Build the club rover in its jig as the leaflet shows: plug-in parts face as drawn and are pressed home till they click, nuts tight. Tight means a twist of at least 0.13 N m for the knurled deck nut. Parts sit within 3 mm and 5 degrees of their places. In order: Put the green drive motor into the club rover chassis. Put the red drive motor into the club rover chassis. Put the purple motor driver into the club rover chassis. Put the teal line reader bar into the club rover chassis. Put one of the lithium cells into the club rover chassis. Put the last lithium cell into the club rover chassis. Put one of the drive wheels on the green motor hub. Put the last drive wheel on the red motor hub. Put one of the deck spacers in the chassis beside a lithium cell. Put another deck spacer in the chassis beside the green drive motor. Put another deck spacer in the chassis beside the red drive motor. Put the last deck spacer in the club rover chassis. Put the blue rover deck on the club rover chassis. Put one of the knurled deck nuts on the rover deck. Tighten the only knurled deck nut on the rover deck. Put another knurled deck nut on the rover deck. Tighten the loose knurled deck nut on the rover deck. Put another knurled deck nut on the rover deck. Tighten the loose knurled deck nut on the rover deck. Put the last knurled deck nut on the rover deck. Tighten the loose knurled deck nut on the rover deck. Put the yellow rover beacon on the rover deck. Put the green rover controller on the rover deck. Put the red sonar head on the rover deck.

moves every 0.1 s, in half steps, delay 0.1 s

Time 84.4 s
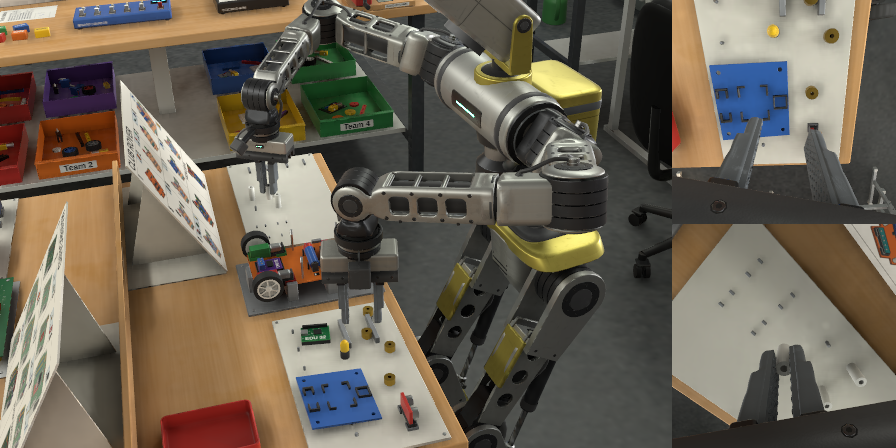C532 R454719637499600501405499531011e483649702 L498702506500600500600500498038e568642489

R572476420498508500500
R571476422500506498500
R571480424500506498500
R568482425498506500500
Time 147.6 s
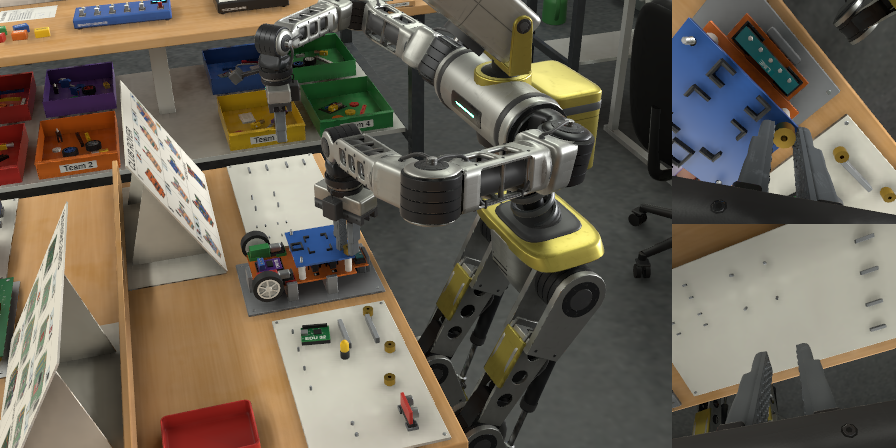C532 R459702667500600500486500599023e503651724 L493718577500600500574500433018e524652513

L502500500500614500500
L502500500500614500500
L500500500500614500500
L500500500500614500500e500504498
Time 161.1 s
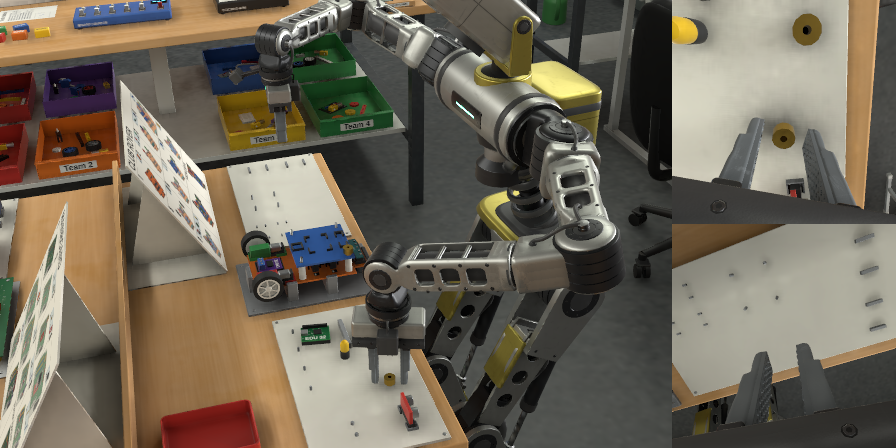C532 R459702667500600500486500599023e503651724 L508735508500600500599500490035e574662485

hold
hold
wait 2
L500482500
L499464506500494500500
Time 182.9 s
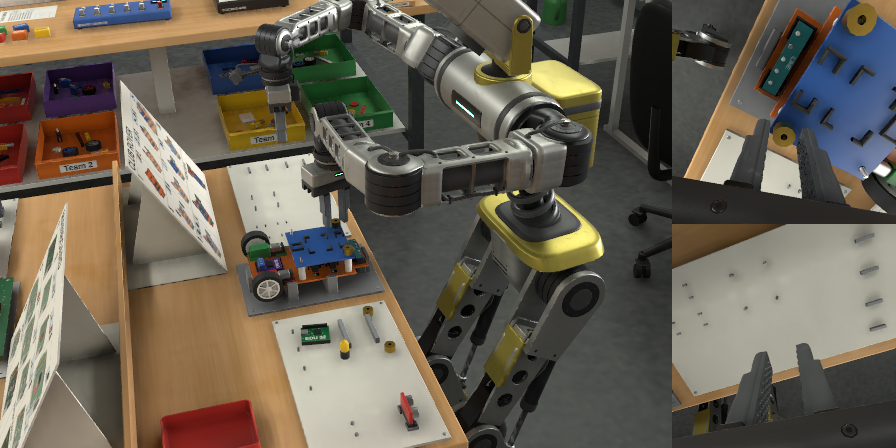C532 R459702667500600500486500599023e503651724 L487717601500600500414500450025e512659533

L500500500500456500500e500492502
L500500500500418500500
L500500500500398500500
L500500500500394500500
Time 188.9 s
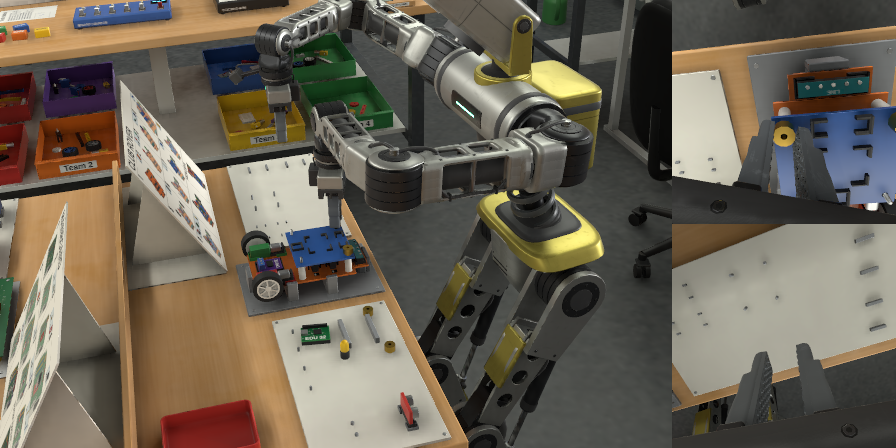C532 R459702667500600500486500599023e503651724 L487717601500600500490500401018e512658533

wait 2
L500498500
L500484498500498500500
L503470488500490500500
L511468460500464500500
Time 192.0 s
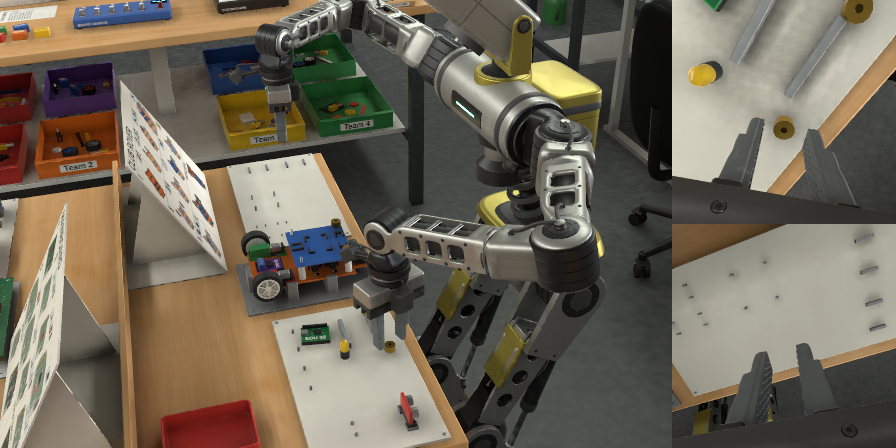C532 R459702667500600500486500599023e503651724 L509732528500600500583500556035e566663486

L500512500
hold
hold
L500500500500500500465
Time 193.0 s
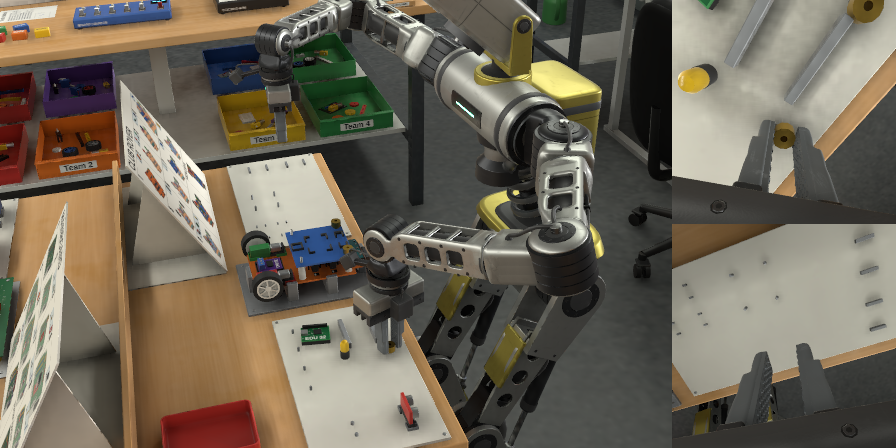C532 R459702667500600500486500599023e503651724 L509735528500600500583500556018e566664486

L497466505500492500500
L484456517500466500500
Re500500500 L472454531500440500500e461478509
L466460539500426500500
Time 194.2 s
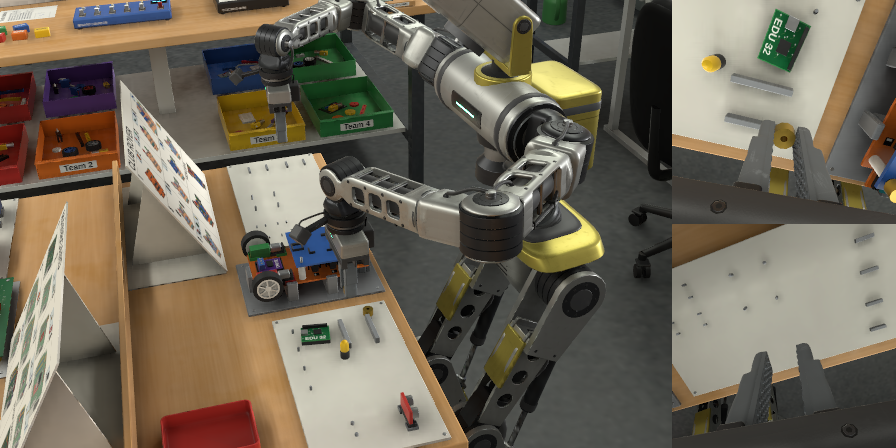C532 R459702667500600500486500599023e503651724 L492718548500600500467500594018e543656496

L466486541500424500500
L466488541500424500500
L464488539500426502500
L467488537500426502500
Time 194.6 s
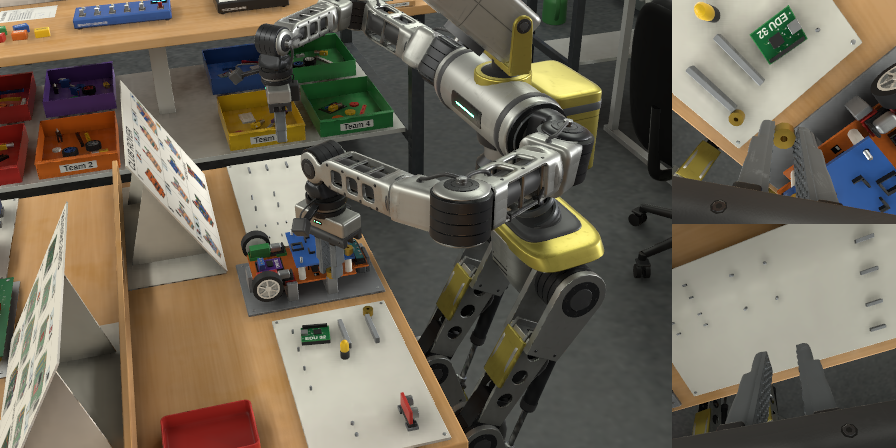C532 R459702667500600500486500599023e503651724 L485715557500600500422500562018e534655503

L467488537502428500500
L469490538502430500500
L469492536500432500500
L470494534500434500500
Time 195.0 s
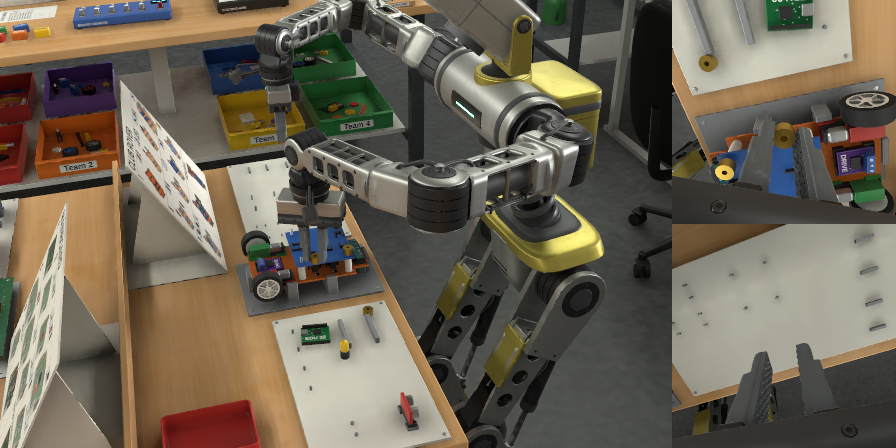C532 R459702667500600500486500599023e503651724 L478713565500600500401500514018e526653510

L472498533500438500500e475486535
L478504526500452502500e482494527
L484506517500466502500e488500518
L492506508500482500500
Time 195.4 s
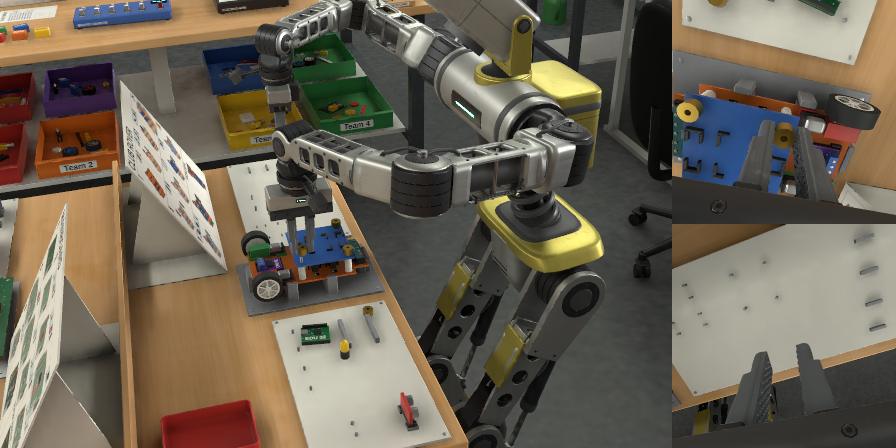C532 R459702667500600500486500599023e503651724 L472713571500600500403500475018e521651517

hold
hold
hold
L500504500
L500508500
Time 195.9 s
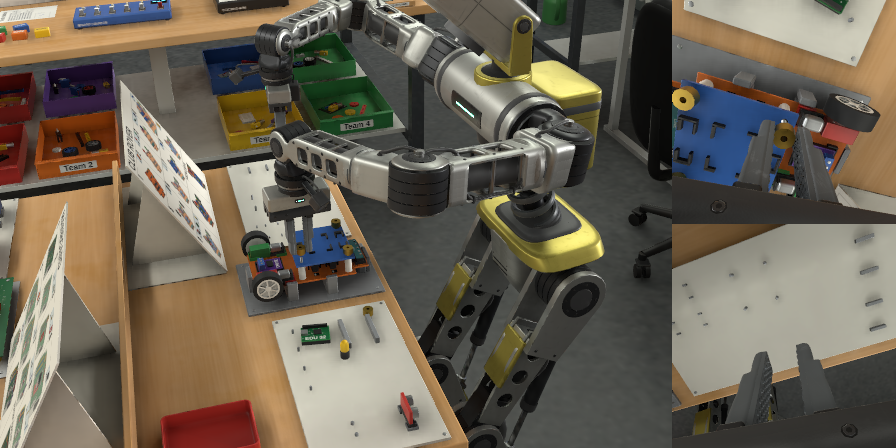C532 R459702667500600500486500599023e503651724 L472713572500600500405500470018e520652519

L500508500
L500508500
L500510500
L500510500
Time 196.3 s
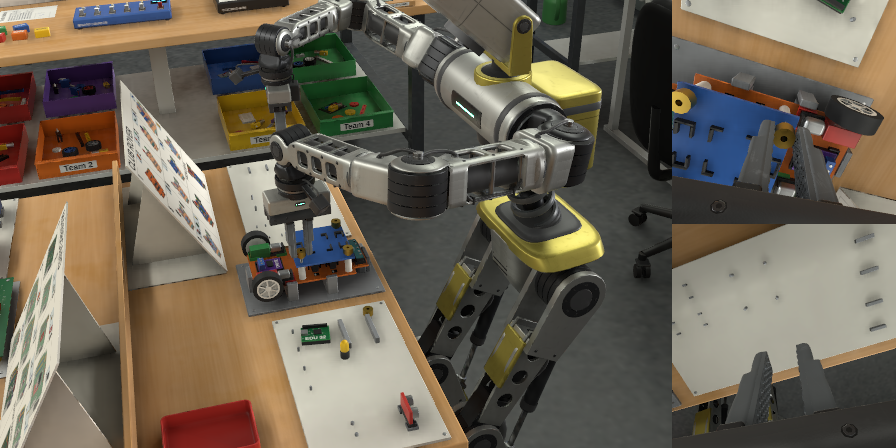C532 R459702667500600500486500599023e503651724 L472715572500600500405500470018e520653519

L500510500
L500510500
hold
hold
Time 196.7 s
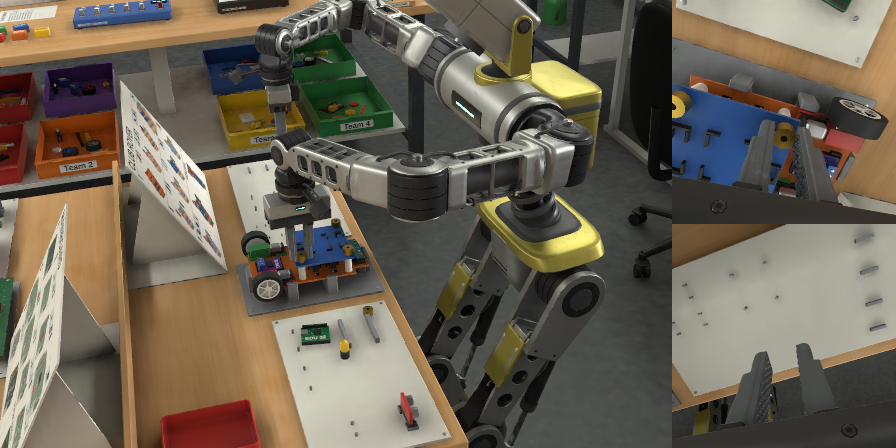C532 R459702667500600500486500599023e503651724 L472717572500600500405500470018e520654519

L500504500500546500500
L500504500500592500500
L500504500500610500500
L500504500500610500500
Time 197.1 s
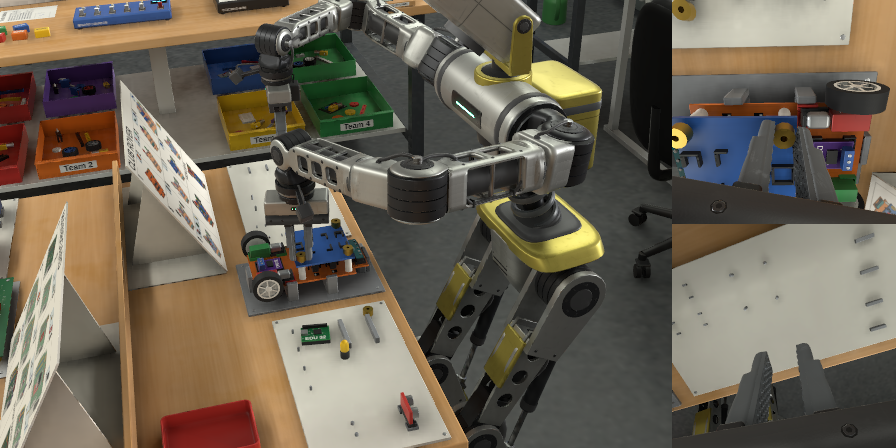C532 R459702667500600500486500599023e503651724 L472717572500600500401500511018e520654519

L500504500500612500500
L500504500500612500500
L500504500500612500500
L500504500500612500500
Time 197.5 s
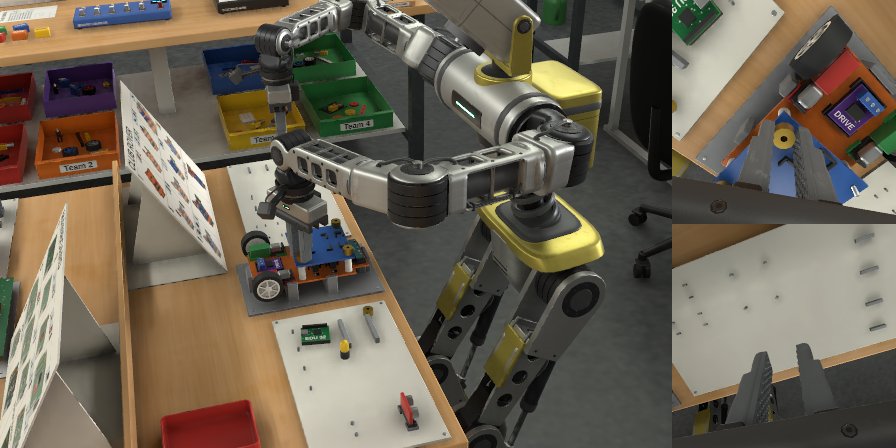C532 R459702667500600500486500599023e503651724 L472717572500600500439500579018e520656518

L500504500500612500500
L500504500500612500500
L500504500500614500500
L500504500500614500500e500500500
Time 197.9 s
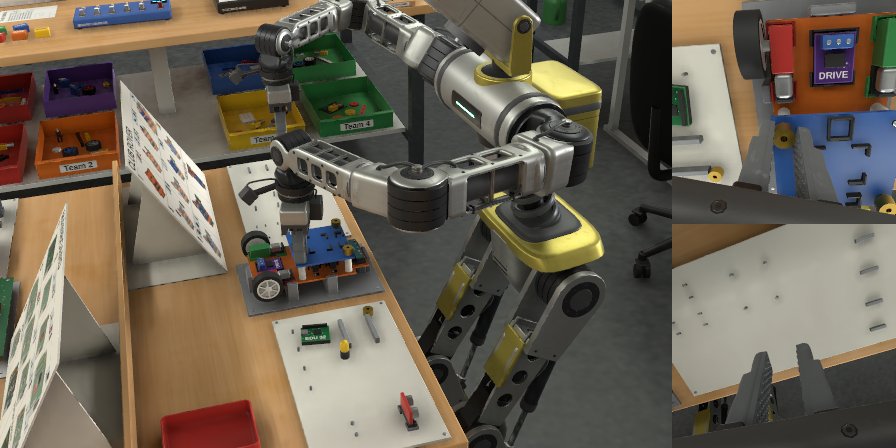C532 R459702667500600500486500599023e503651724 L472717572500600500516500599018e520657518

L500504500500612500500
L500504500500612500500
L500504500500612500500
L500504500500612500500
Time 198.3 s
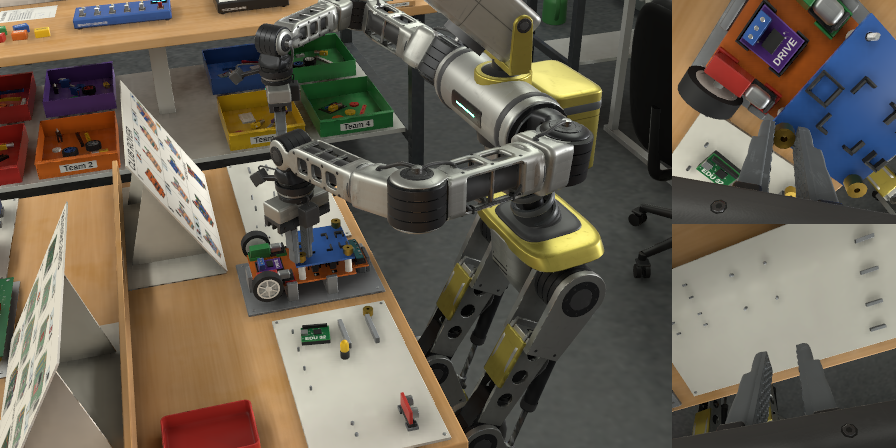C532 R459702667500600500486500599023e503651724 L472717572500600500577500564018e520658518

L500504500500612500500
L500504500500612500500
L500504500500612500500
L500504500500612500500
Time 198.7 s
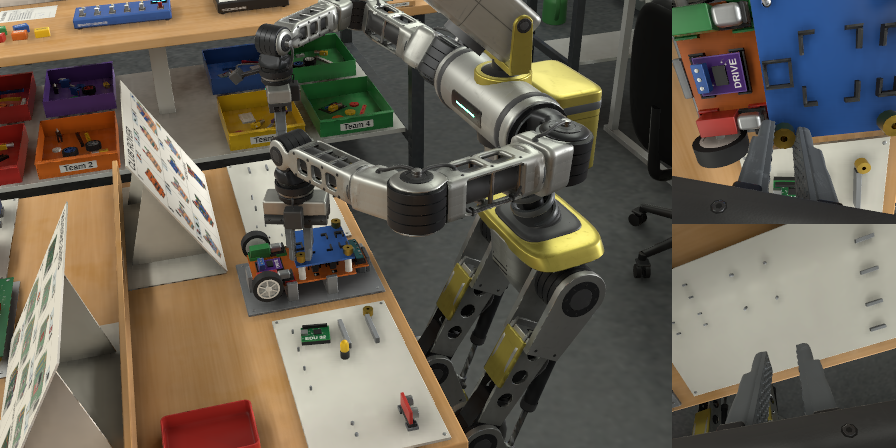C532 R459702667500600500486500599023e503651724 L472717572500600500598500478018e520659518

L500504500500612500500
L500504500500612500500
L500504500500612500500
L500504500500612500500
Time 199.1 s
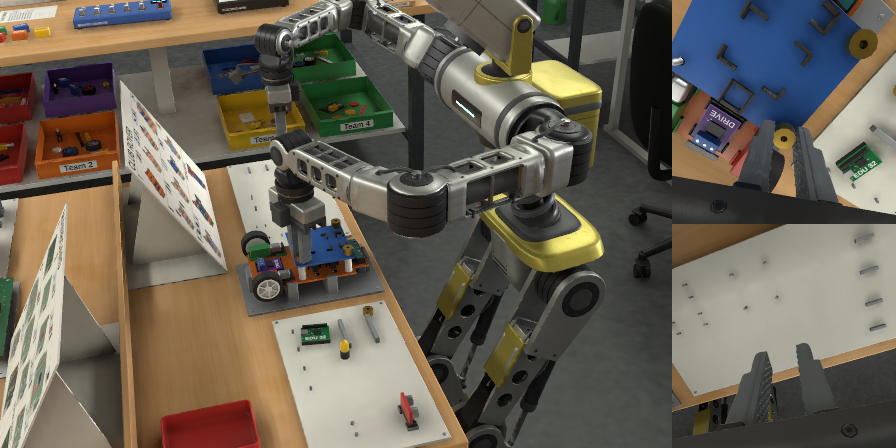C532 R459702667500600500486500599023e503651724 L472717572500600500560500420018e519660518

L500504500500612500500e500500500
L500504500500612500500
L500504500500612500500
L500504500500606500500
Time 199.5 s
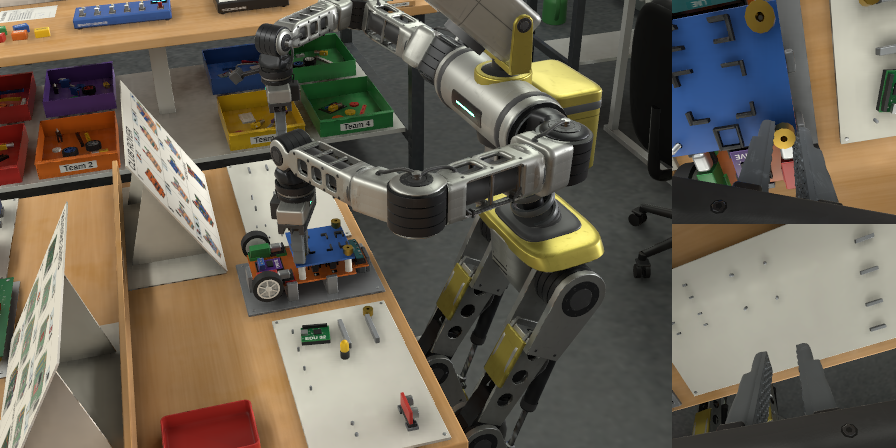C532 R459702667500600500486500599023e503651724 L472717572500600500473500404018e519660518

L500502500500568500500
hold
hold
hold
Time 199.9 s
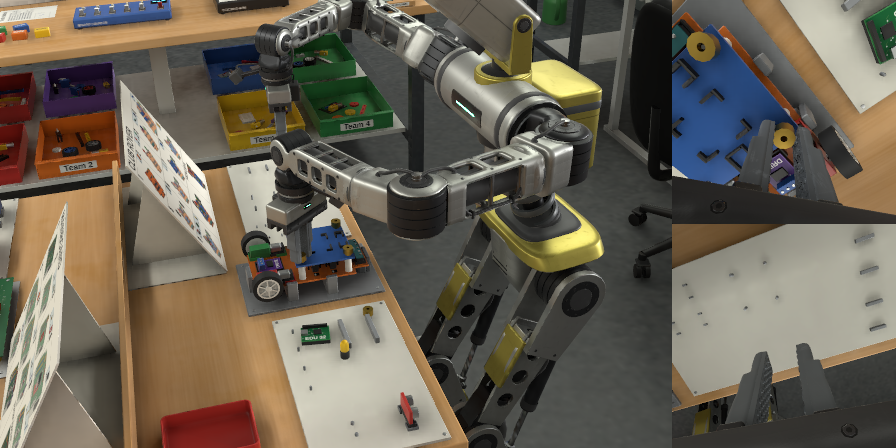C532 R459702667500600500486500599023e503651724 L472717572500600500438500422018e519660518

L500504500500502500510
L500504500500502500507
L500502500500500500500
hold
L500498500500474500500
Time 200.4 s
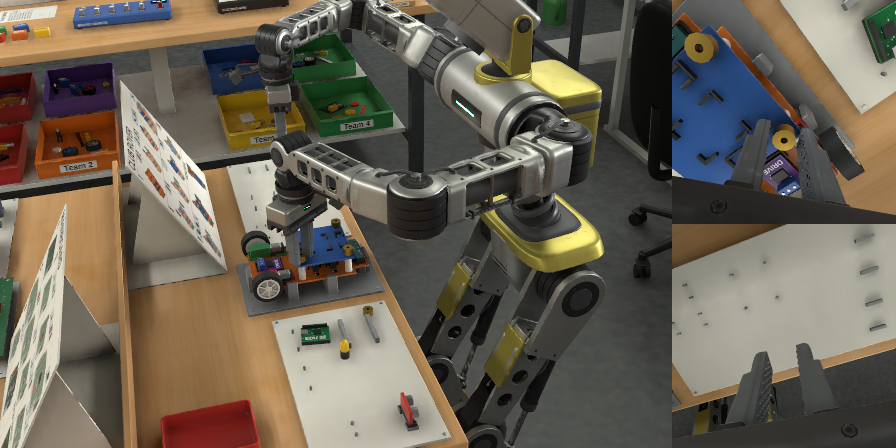C532 R459702667500600500486500599023e503651724 L472718572500600500437500422025e519661518

L500500500500430500500
L500500500500398500500
L500500500500388500500
L500500500500386500500e500490502
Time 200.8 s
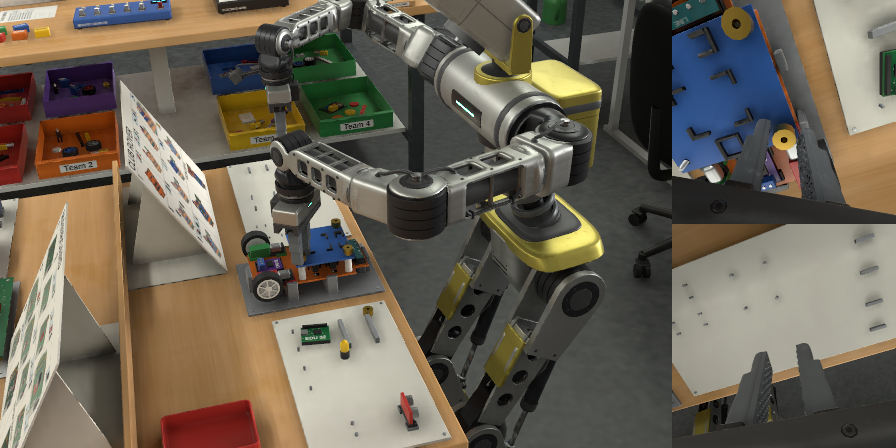C532 R459702667500600500486500599023e503651724 L472718572500600500466500406025e519660518

Re502496500 L500500500500386500500
L500498500500386500500
L500498500500386500500
L500502500500386500500
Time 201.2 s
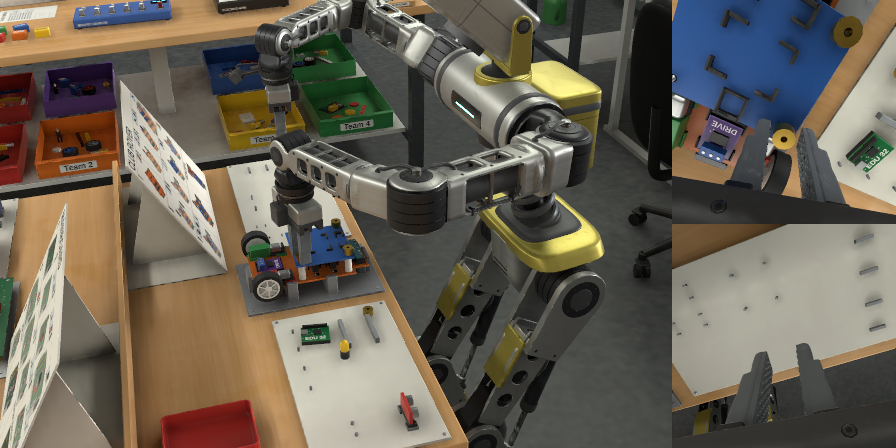C532 R459702667500600500486500599023e503650724 L472718572500600500547500412025e519658518

L500502500500386502500
L500500500500386502500
L500500500500386500500
L500500500502386500500
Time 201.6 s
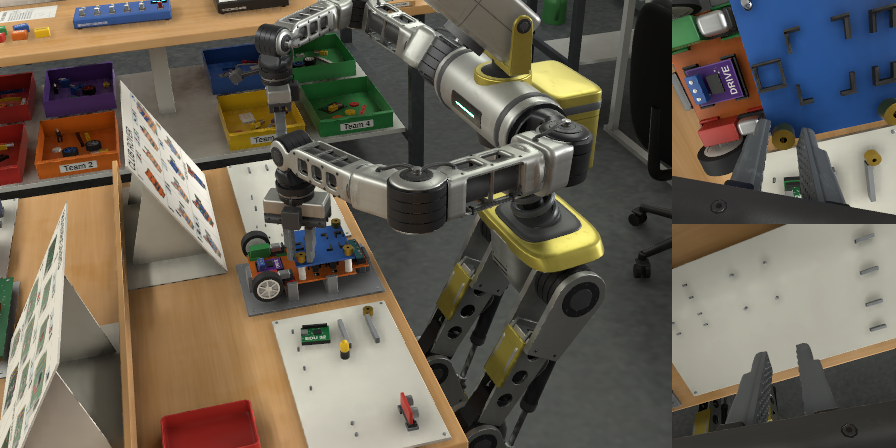C532 R459702667500600500486500599023e503650724 L472718572500600500599500486025e520658518

L500500500500386500500
L500500500500386500500
L500500500500386500500
L500500500500386500500
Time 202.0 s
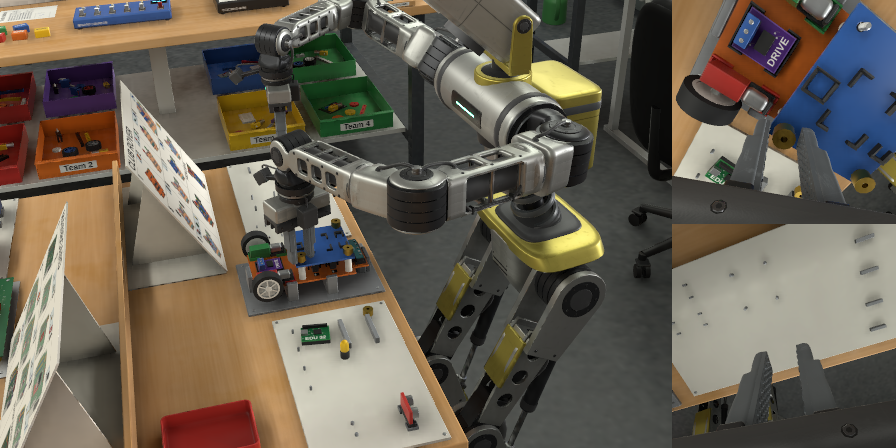C532 R459702667500600500486500599023e503650724 L472718572500600500577500564025e519658518

L500500500500386500500
L500500500500388500500
L500500500500388500500
L500500500500386500500e500490502
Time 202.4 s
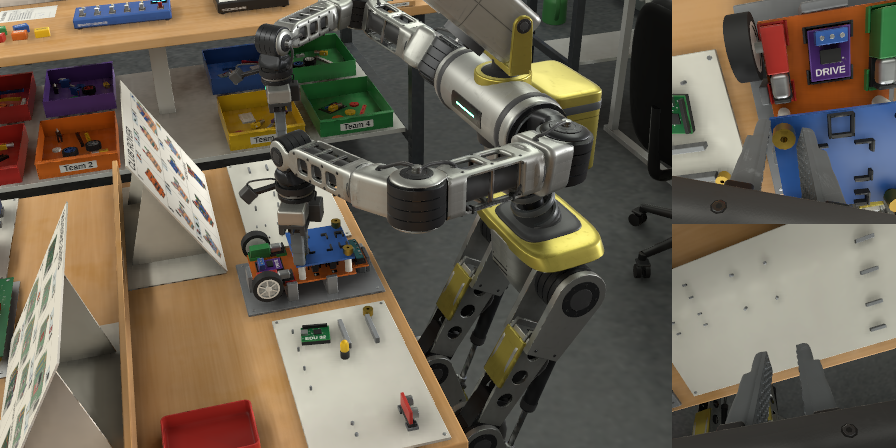C532 R459702667500600500486500599023e503650724 L472718572500600500504500600025e520657518

L500500500500386500500
L498498500500386500500
L500500500500386500500
L500500500500386500500
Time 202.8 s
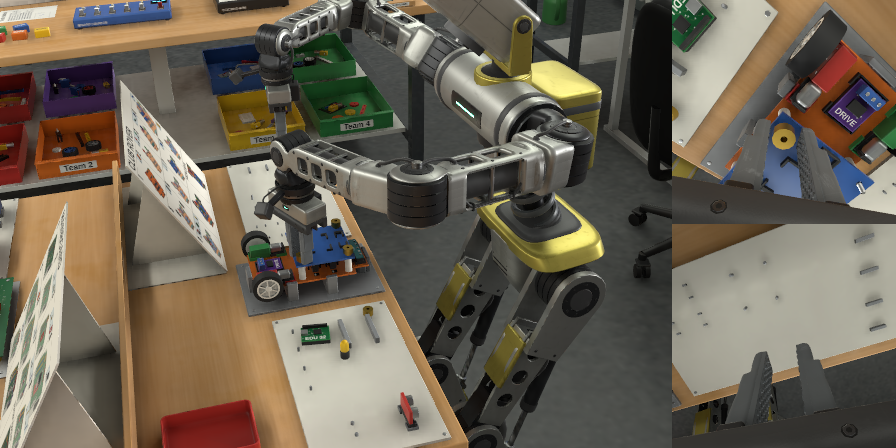C532 R459702667500600500486500599023e503650724 L472718572500600500429500570025e520656518

L500500500500386500500
L500500500500410500500
L500500500500456500500
L500500500500488500500
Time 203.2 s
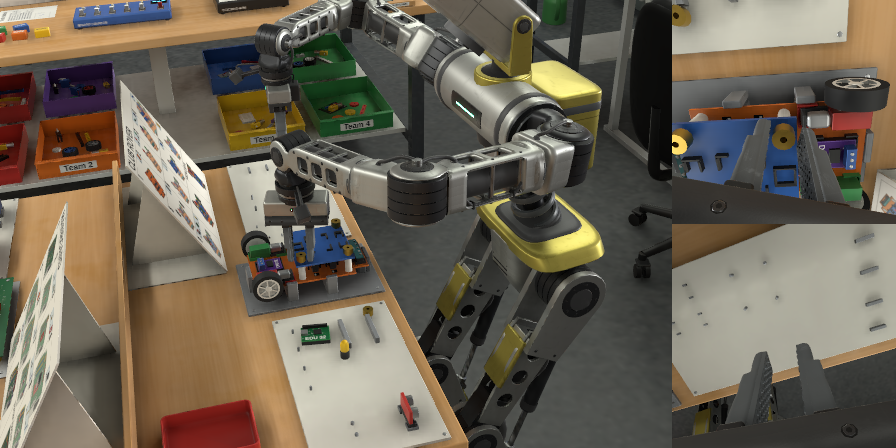C532 R459702667500600500486500599023e503650724 L472718572500600500400500500025e520655518

hold
L500500500500500500488
hold
hold
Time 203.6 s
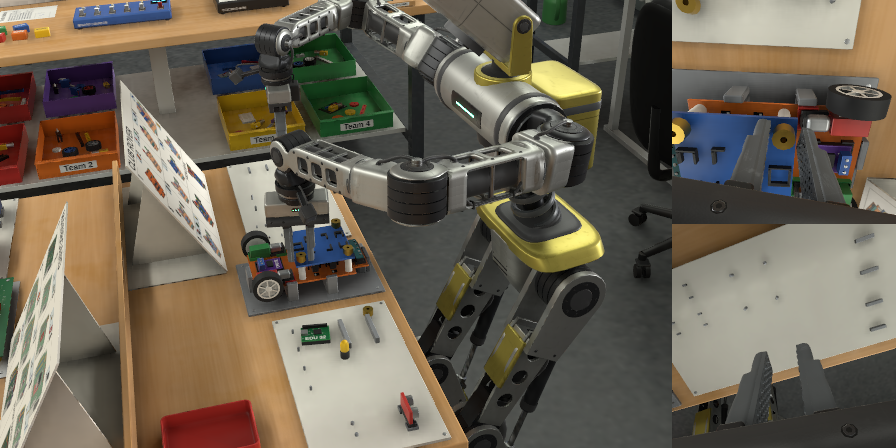C532 R459702667500600500486500599023e503650724 L472718572500600500400500495018e520655519

hold
L500500500500526500493
L500500500500570500504
L500500500500602500500
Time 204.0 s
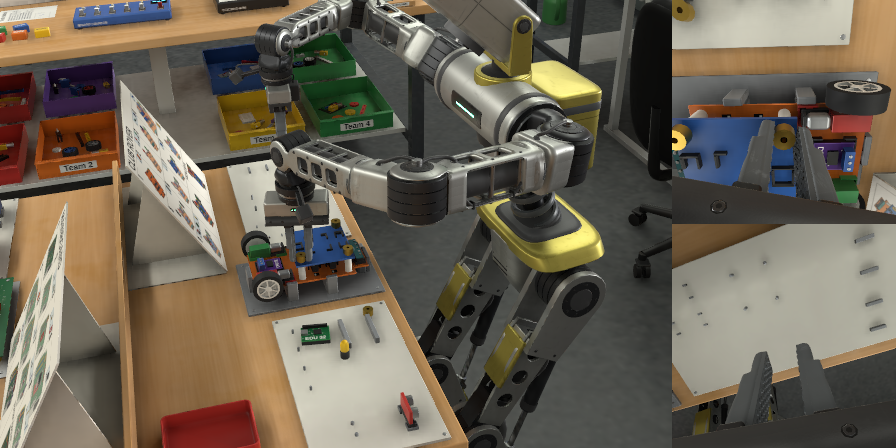C532 R459702667500600500486500599023e503650724 L472718572500600500400500509018e520655519

L500500500500612500500
L500500500500614500500
L500500500500614500500e500498500
L500500500500614500500
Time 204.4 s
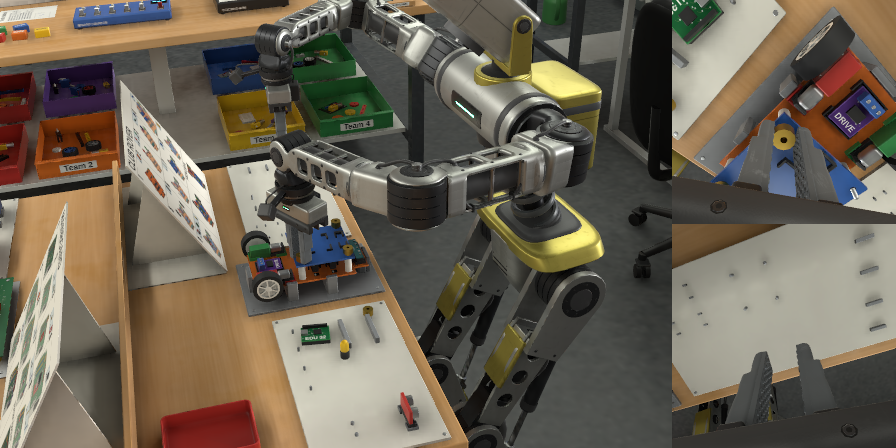C532 R459702667500600500486500599023e503650724 L471718572500600500438500579018e520657518

L500500500500614500500
L500500500500614500500
L500500500500614500500
L500500500500614500500
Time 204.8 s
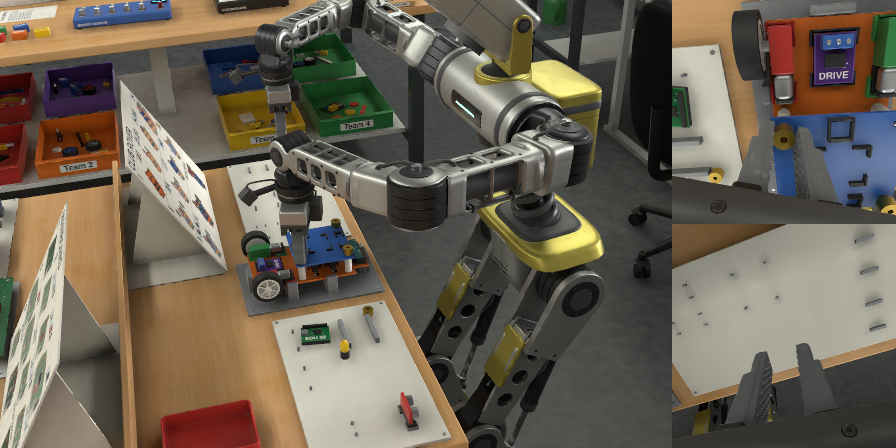C532 R459702667500600500486500599023e503650724 L471718572500600500517500599018e520657518

L500500500500614500500
L500500500500614500500
L500500500500614500500
L500500500500614500500
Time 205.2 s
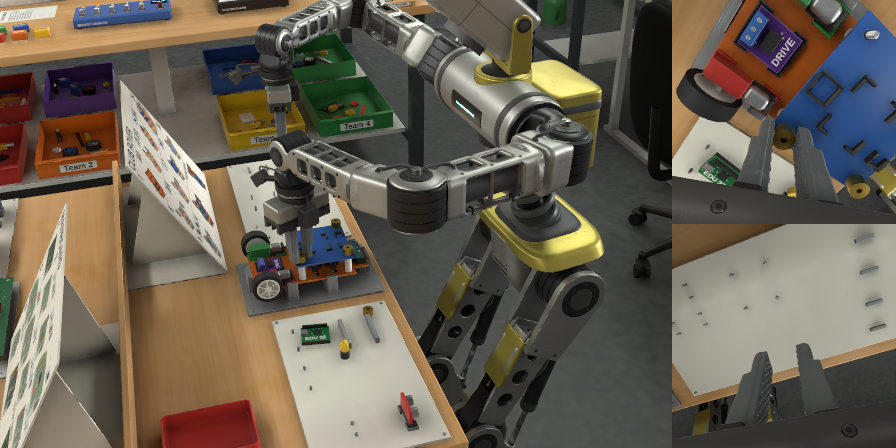C532 R459702667500600500486500599023e503650724 L471718572500600500585500553018e519658518

L500500500500614500500
L500500500500614500500
L500500500500614500500
L500500500500614500500
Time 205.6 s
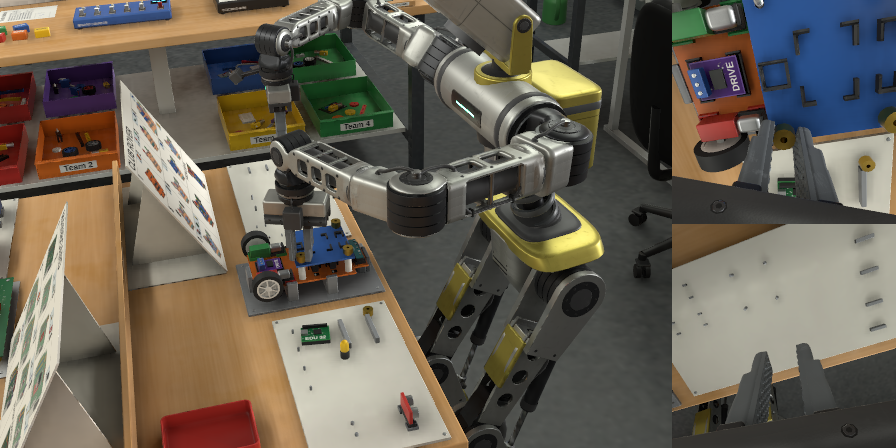C532 R459702667500600500486500599023e503650724 L472718572500600500599500483018e519659518

L500500500500614500500
L500500500500614500500e500498500
L500500500500614500500
L500500500500614500500
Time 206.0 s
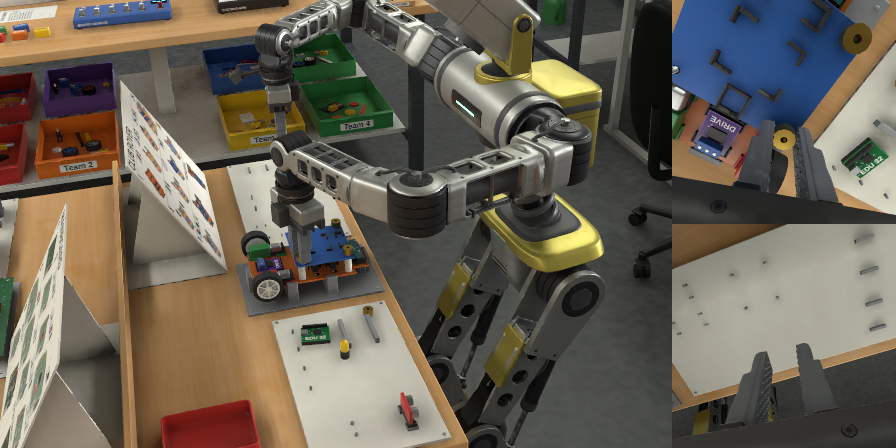C532 R459702667500600500486500599023e503650724 L472718572500600500545500410018e519660518

L500500500500614500500
L500500500500614500500
L500500500500614500500
L500500500500590500500
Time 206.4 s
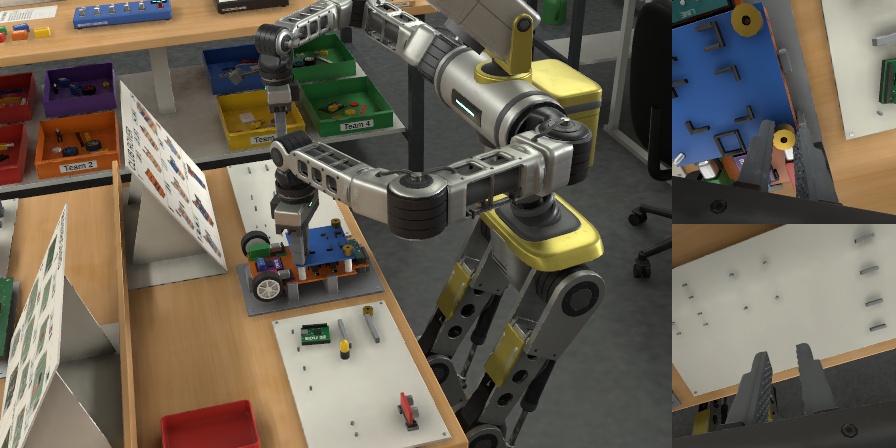C532 R459702667500600500486500599023e503650724 L472718572500600500473500404018e520660518

L500500500500546500500
hold
hold
L500500500500500500510
